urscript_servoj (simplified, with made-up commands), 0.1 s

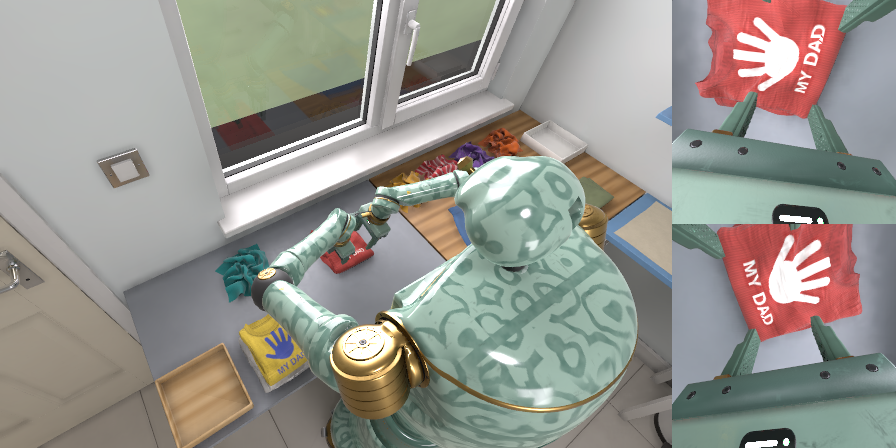R joints 66 30 -92 89 -141 72 136, 481 -106 73, 18 16 -97, 98 -2 18, 66. L joints 64 12 -90 79 -148 79 142, 477 -2 71, 18 -14 -97, -98 -5 -17, 66. Torso joints 387. Base. Camera -38 389 1049, 50 -36 -79, -54 -84 5
right: servoj([1.1532, 0.5203, -1.6136, 1.5577, -2.4657, 1.2529, 2.3813])
right: rq_move(102)
left: servoj([1.1186, 0.2181, -1.5750, 1.3769, -2.5878, 1.3741, 2.4700])
left: rq_move(102)
set_torso([0.387])
set_base([0.000, 0.000, 0.0000])

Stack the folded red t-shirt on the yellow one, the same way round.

right: servoj([1.1288, 0.5381, -1.6234, 1.6073, -2.5092, 1.2522, 2.4266])
right: rq_move(111)
left: servoj([1.0973, 0.2317, -1.5902, 1.4251, -2.6217, 1.3758, 2.5056])
left: rq_move(111)
set_base([0.000, 0.000, -0.0004])
